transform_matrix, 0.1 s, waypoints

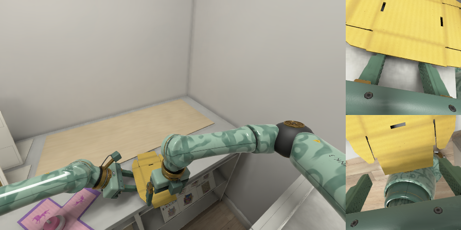R 399 -30 55, -6 21 -98, 26 -94 -22, 104. L 488 78 17, 18 -68 -71, -96 -26 0, 50. Base. Camera 179 -16 530, 81 -15 -56, -18 -98 0
right matrix: 0.964 0.262 -0.056 0.399 0.268 -0.940 0.210 -0.030 0.002 -0.217 -0.976 0.055; gripper: 0.104
left matrix: 0.187 -0.965 0.184 0.488 -0.685 -0.262 -0.679 0.078 0.704 0.001 -0.711 0.017; gripper: 0.050
base: 0.000 0.000 0.000

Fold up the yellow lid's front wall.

right matrix: 0.899 0.434 -0.060 0.412 0.436 -0.872 0.222 -0.026 0.044 -0.226 -0.973 0.076; gripper: 0.066
left matrix: 0.186 -0.965 0.187 0.488 -0.688 -0.263 -0.676 0.078 0.702 -0.003 -0.712 0.017
